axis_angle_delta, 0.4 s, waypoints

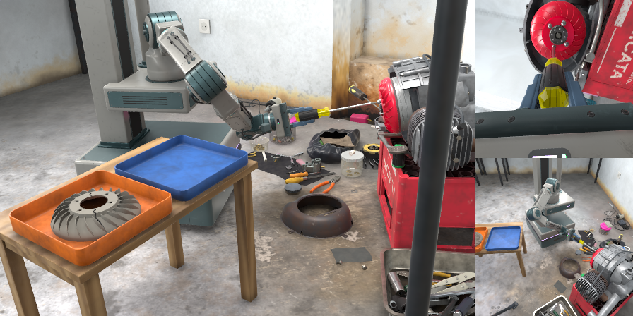R 550 1 370, 97 13 19, 21 -24 -95, 31. Base. Camera 746 -1589 952, -25 87 -42, 97 25 -6

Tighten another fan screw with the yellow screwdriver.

position: 0.3 -0.1 -0.3; rotation: -0.97 -0.12 -0.18 57.3; gripper: 2.1
base: 0.0 0.0 0.0
